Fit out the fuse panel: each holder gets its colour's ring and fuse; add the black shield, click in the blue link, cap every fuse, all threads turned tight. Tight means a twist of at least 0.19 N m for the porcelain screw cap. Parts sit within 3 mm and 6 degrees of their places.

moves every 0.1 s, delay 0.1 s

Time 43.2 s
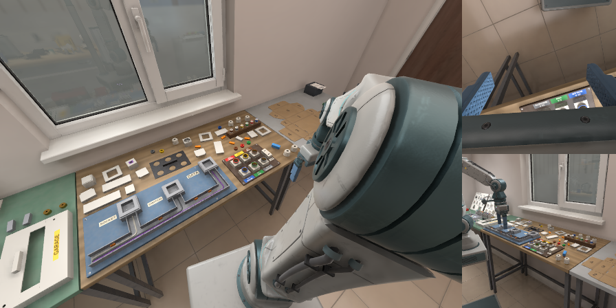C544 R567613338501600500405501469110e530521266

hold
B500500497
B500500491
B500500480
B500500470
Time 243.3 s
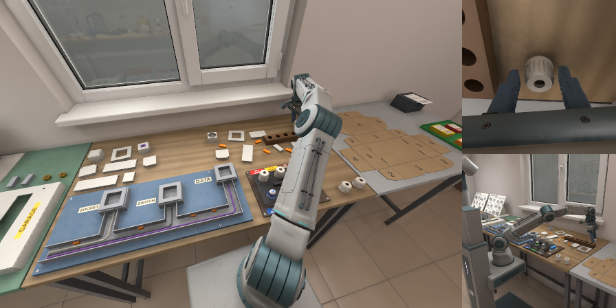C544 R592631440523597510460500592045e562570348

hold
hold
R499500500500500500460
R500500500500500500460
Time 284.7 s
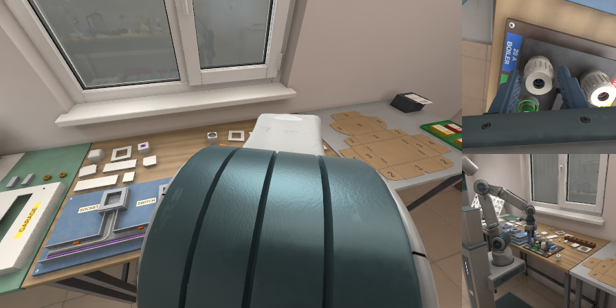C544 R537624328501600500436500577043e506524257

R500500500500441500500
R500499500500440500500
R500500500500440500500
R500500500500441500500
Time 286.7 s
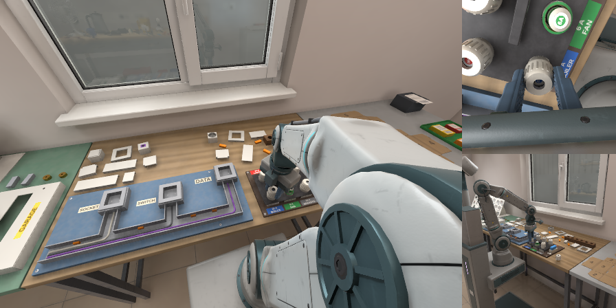C544 R537624329500600500556500417033e526523252

R500500500500558500500
R500500500500559500500
R500500500500559500500
R500500500500560500500e485500504
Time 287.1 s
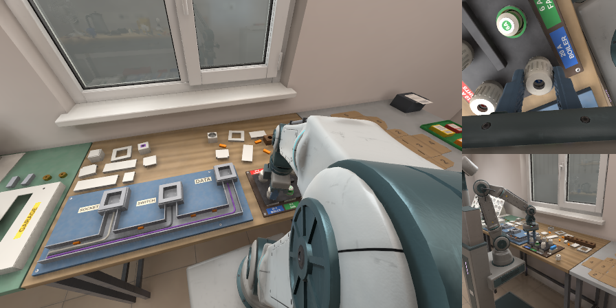C544 R537624328500600500475500403033e522523253

R500500500500560500500
R500500501500560500500
R500500501500559500500
R500500501500559500500
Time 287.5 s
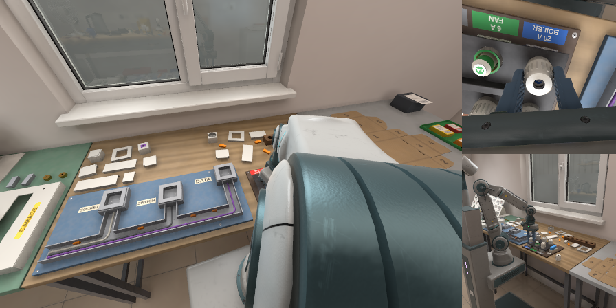C544 R537624328501600500409501459033e516523254

R500500501500560500500e485502505
R501500501500560500500
R501500501500560500500
R501500501500560500500
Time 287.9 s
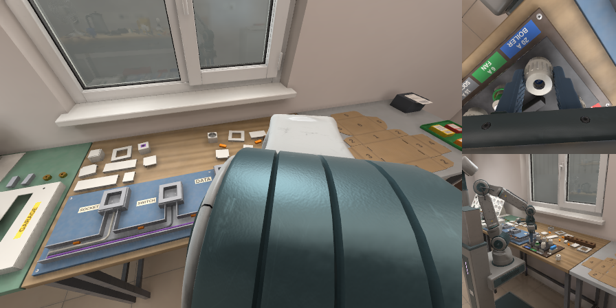C544 R537624328501600500411501546033e511524256

R501500501500559500500e483502507
R501500501500559500500
R501500501500560500500
R501500500500560500500e480505508
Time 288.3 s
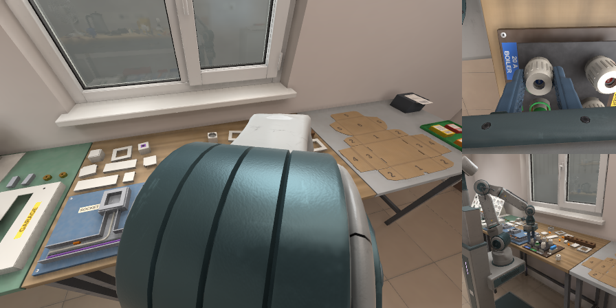C544 R537624328501600500480500598033e504525258

R501500500500559500500
R501500500500559500500e475507512
R501500500500560500500
R501500500500560500500
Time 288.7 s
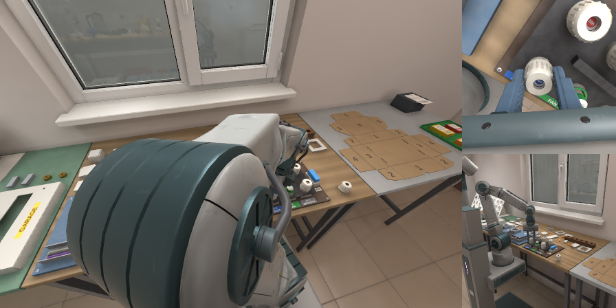C544 R537624328501600500564500577033e494527262

R501500500500560500500e469513517
R501500500500556500500
R500500501500536500500
hold
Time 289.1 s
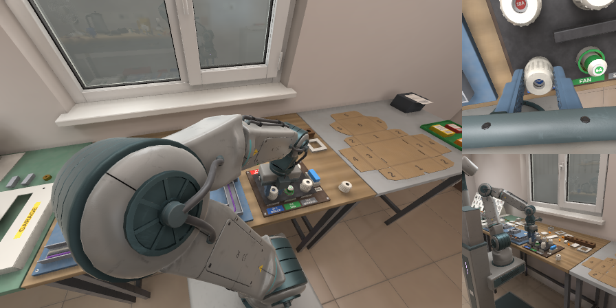C544 R537624328501600499600499507033e482532269

hold
R501500500500502500500
R501500500500502500512
hold
hold
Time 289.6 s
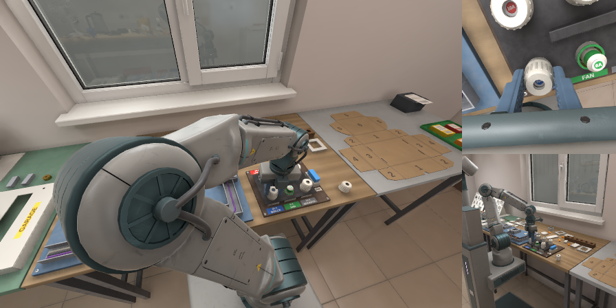C544 R537624328500600499600500502042e480532270

hold
R500500500500497500500
R500497500500476500500
R500494500500454500500e521490482
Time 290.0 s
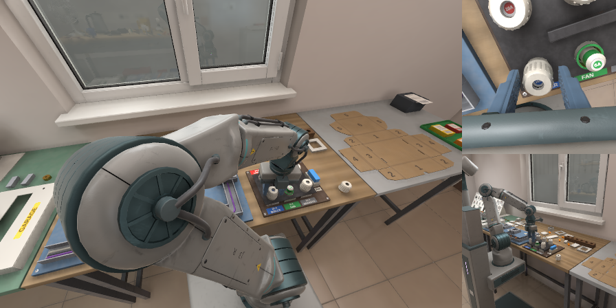C544 R537624328500600499600500502045e480532270

R500493499500444500500e525489481
R500494500500443500500e526490482
R500495500500443500500e525492484
R500495500500442500500e523494486
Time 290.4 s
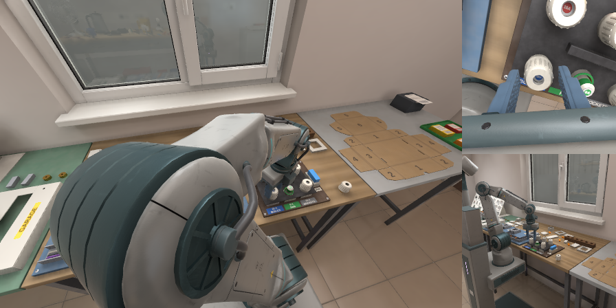C544 R537622328501600500570500571045e491528262

R500494500500442500500e522494488
R501494500500443500500e520495489
R502495500500443500500e520496491
R503496500500442500500e519497493
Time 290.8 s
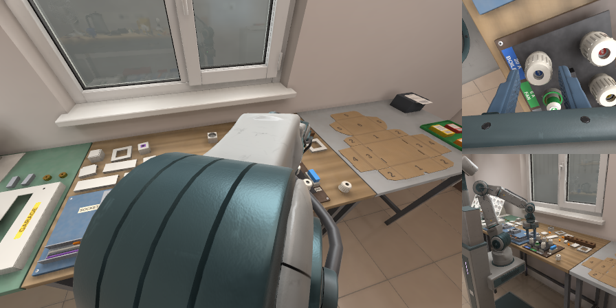C544 R537619328501600500491500600045e500526257

R504497501500442500500e518497495
R505498501499442500500e518497497
R506498501500443500500e517497497
R508498501500447500500e515498498
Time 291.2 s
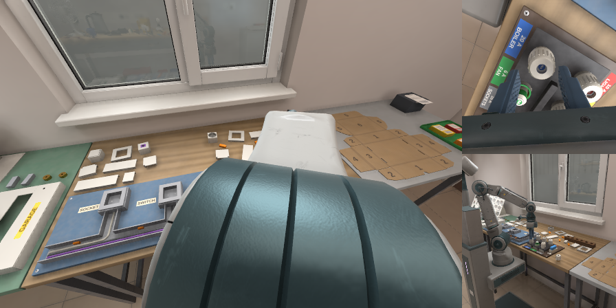C544 R539618329501600500418501557045e508524254

R515497502500467500500
R524497504500488500500
R536497506
R547498508
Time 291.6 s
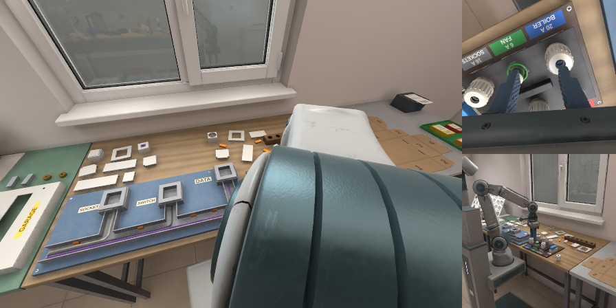C544 R546617330500600500400500510045e514523256

R553499509
R555500509
R555500508
R555500508
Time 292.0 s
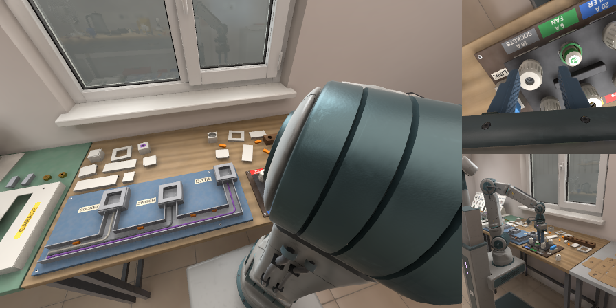C544 R568616333500600500400500510045e522521267

R555501509
R554502509
R553504509
R549508508
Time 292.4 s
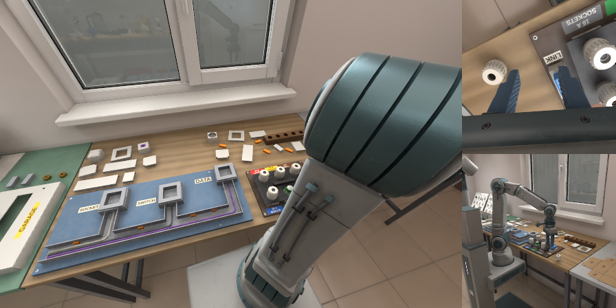C544 R592616336500600500400500510045e534521281

R535515506
R520518503
R508512502
R502504501
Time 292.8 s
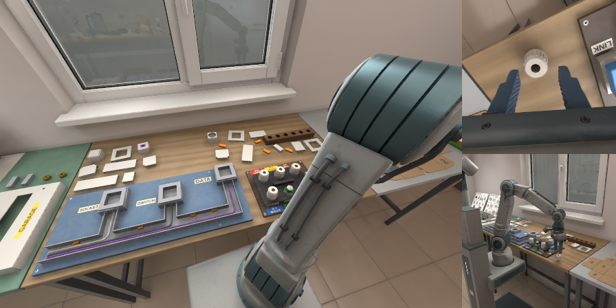C544 R607622339500600500400500510045e545524291

hold
hold
R500507500
R500514500
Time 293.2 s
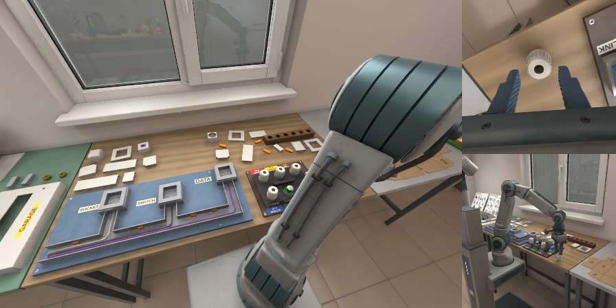C544 R608623339500600500401500510045e545524292

R500517500
R500516500
R500513500
R500509500
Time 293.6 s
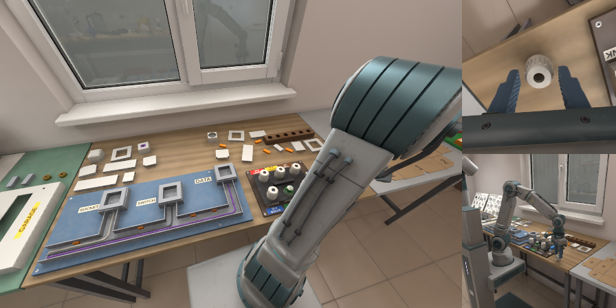C544 R608630339500600500400500510045e548526294

hold
hold
R500500500500500500460
R500500500500500500460
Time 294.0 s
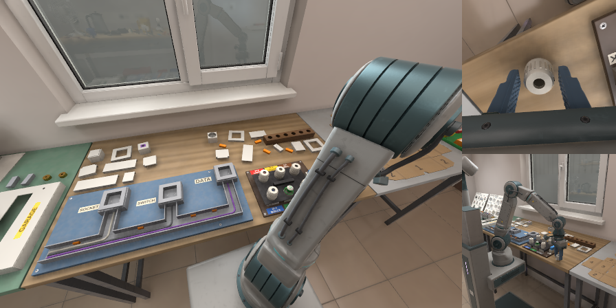C544 R608632339500600500400500510045e548526295

R500500500500500500461
hold
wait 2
R500489500
R498477500
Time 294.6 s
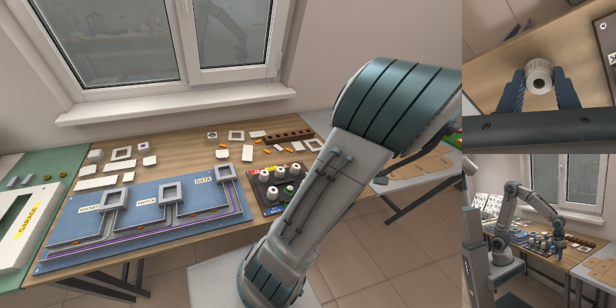C544 R608632339500600500400500510032e548526295

R491464498
R482458497
R468463496
R456475495500497500500
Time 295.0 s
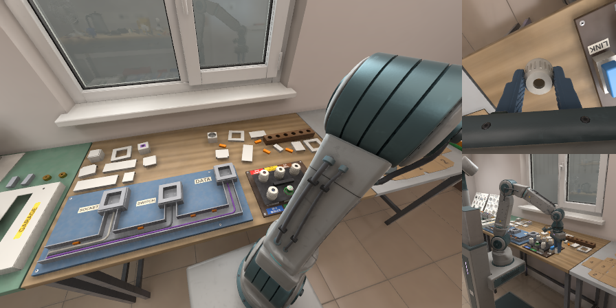C544 R604618338501600500401501510032e541523288

R453487494500482500500
R456495494500465500500
R462499495499453501500
R465500495499445501500
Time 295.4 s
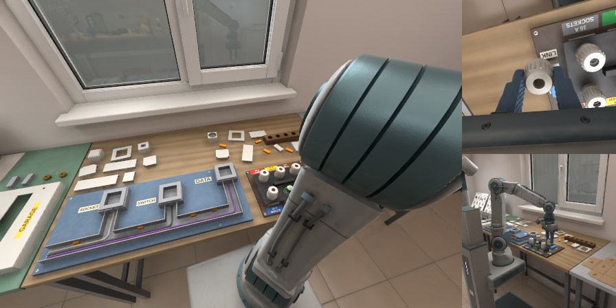C544 R585611336501600500401501483032e529521275

R468500495500442500500e485500482
R469500495500442500500
R469500496500442500500
R469501497500442501500
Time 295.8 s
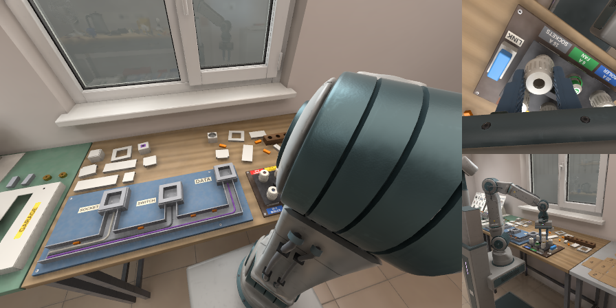C544 R571611334501600500447500415032e523521267

R468502496500443501500
R469504496500446500500
R476507496500457500500
R485509498500470501500
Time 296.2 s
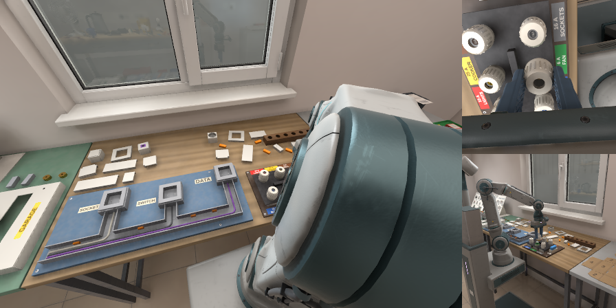C544 R557612333501600500529500404032e521522259

R494506500500484501500
R498502500
hold
hold
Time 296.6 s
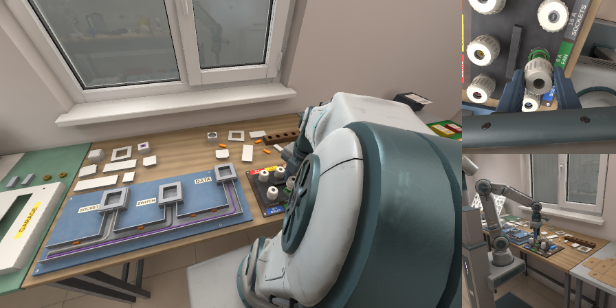C544 R553615332500600500555500417032e522522257

R501501500
R501503500
R500507501
R500510501
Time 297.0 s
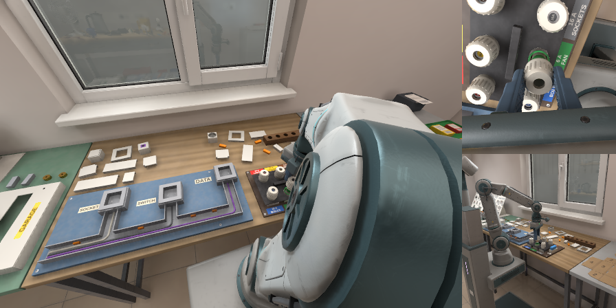C544 R553616332500600500555500416032e522522257

R500511500
R500511499
R500509500
R500507500500504500500
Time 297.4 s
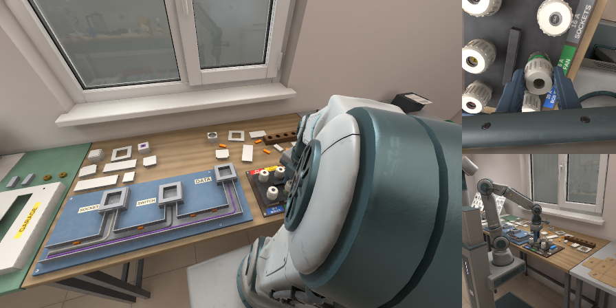C544 R553621332500600500555500416032e523522260

R500504500500525500500e495500504
R500502500500547500500e492500504
R500502501500558500500
R500502501500560500500
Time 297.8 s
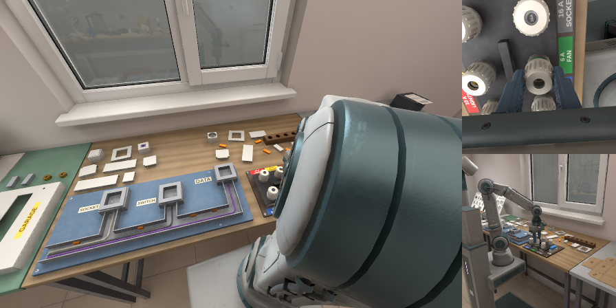C544 R553622332500600500511500401032e522521262

R500502501500561500500
R500502501500561500500
R500502500500560500500
R500502500500560500500
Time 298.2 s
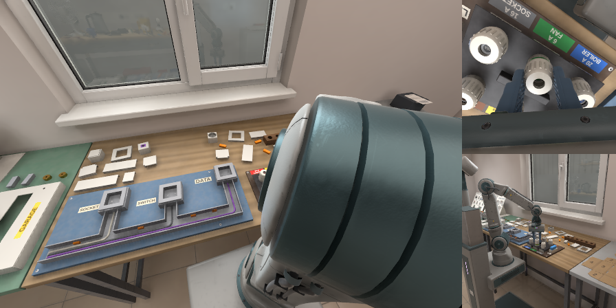C544 R553622332501600500429500429032e519521263

R500502500500561500500e492500506
R500502500500561500500
R500502500500560500500
R500502500500560500500
